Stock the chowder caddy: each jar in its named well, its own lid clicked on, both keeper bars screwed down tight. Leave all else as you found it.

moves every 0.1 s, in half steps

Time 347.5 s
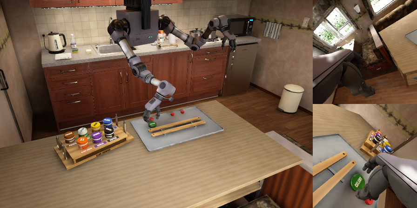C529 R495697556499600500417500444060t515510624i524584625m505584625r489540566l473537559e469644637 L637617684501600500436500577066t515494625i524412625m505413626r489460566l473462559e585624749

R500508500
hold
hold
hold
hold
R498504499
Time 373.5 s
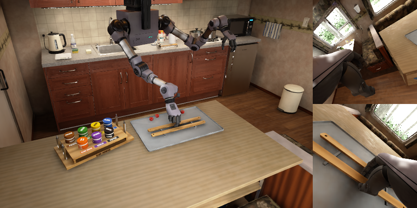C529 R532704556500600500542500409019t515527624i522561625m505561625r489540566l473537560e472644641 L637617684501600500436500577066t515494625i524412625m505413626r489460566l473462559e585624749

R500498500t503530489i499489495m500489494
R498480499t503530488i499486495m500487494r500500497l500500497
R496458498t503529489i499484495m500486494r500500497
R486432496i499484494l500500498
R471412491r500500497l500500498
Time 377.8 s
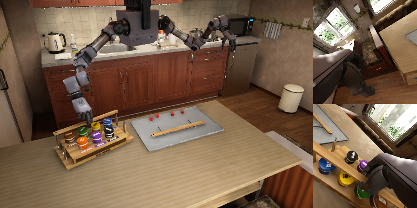C529 R404676517501600500566500425016t515530624i522561625m505561625r488543555l472540551e378618614 L637617684500600500436500577066t515494625i524412625m505413626r489460566l473462559e585624749

R499510497501504498500
R498508499500504500500
R500504500
hold
hold
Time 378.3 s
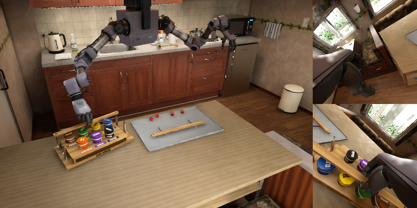C529 R404678517501600501564500423016t515530624i522561625m505561625r488543555l472540551e379619614 L637617684501600500436500577066t515494625i524412625m505413626r489460566l473462559e585624749

hold
R500502500
R500504500
R500506500
R500506500
R500506500
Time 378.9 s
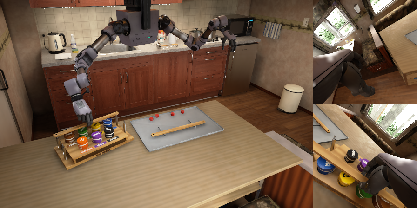C529 R404679517501600501564500423016t515530624i522561625m505561625r488543555l472540551e379620614 L637617684501600500436500577066t515494625i524412625m505413626r489460566l473462559e585624749

R500506500
hold
hold
hold
R500504500
R500510500
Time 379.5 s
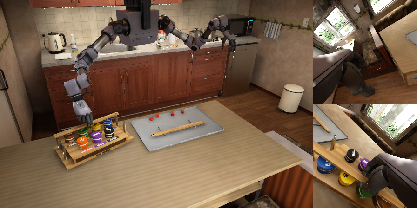C529 R404680517501600501564500423016t515530624i522561625m505561625r488543555l472540551e380620614 L637617684500600500436500577066t515494625i524412625m505413626r489460566l473462559e585624749

R500512500
R500512500t505529488m500487494
R500510500
R500508500
R500504500
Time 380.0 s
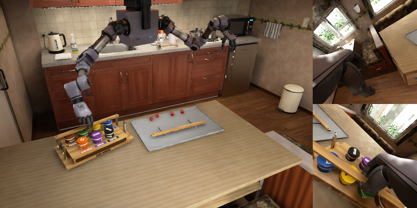C529 R404683517501600501564500423016t515530624i522561625m505561625r488543555l472540551e381622614 L637617684501600500436500577066t515494625i524412625m505413626r489460566l473462559e585624749

hold
hold
hold
Rt502515495i499492497m500493497
Rt500499500i500499500m500499500
R500498500i500501500m500501500
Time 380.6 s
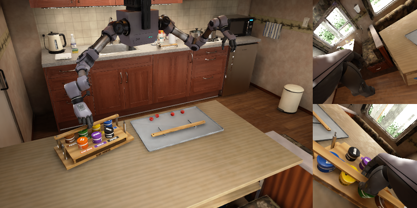C529 R404683517501600501564500423019t515528624i522562625m505562625r488543555l472540551e381622614 L637617684501600500436500577066t515494625i524412625m505413626r489460566l473462559e585624749

hold
Rt500501500i500501500m500501500
Rt500500499i500501500m500501500
Rt500496500i501505500m500505500r500500501
Rt500494500i501507500m500507500r500498505l500499504
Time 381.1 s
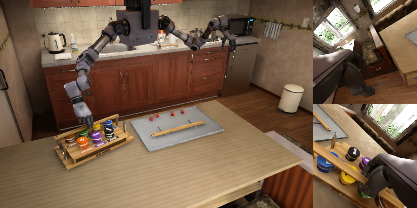C529 R404683517501600501564500423023t515527624i522564625m505564625r488543555l472540551e381622614 L637617684501600500436500577066t515494625i524412625m505413626r489460566l473462559e585624749

Rr500499505l501497505
Rt500498500r500499505l501498506
Rr500499505l500499505
Rr500499505l500500504
Rr500499504
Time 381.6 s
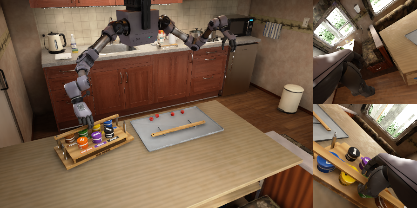C529 R404683517501600501564500423033t515523624i523571625m505570625r489541564l473538559e381622614 L637617684501600500436500577066t515494625i524412625m505413626r489460566l473462559e585624749

hold
R502490501
R504472502
R521458508
R550458517499502502500
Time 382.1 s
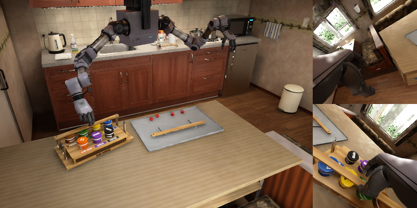C529 R407677518501600500564500423033t515523624i523571625m505570625r489540566l473538559e378619614 L637617684500600500436500577066t515494625i524412625m505413626r489460566l473462559e585624749

R578470526500506500500
R596482530500508500500
R605490534500508500500
R609496536500508500500
R607498535500510500500
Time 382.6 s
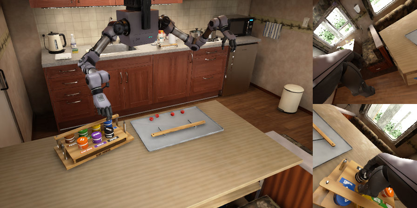C529 R433673526500600500558500419033t515523624i523571625m505570625r489540566l473538559e382628618 L637617684501600500436500577066t515494625i524412625m505413626r489460566l473462559e585624749

R608500533499510502500
R604502533499508502500
R602504533500506500500
R587508528500504500500
R561512520
